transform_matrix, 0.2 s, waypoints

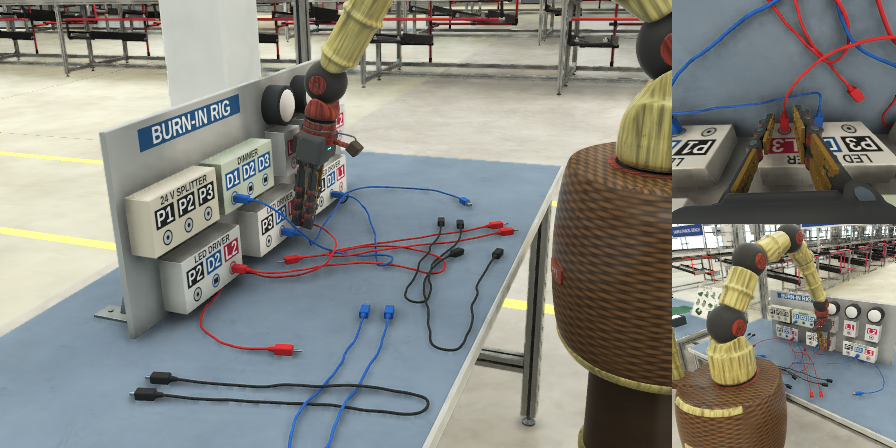R 638 -271 53, 18 -8 -98, 38 92 0, 30. Camera 572 1162 558, 1 -94 -35, -100 1 -4
matrix: -0.906 0.384 0.180 0.638 0.376 0.923 -0.080 -0.271 -0.197 -0.004 -0.980 0.053; gripper: 0.030

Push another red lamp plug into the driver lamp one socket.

matrix: -0.874 0.455 0.172 0.624 0.446 0.890 -0.092 -0.266 -0.195 -0.004 -0.981 0.079
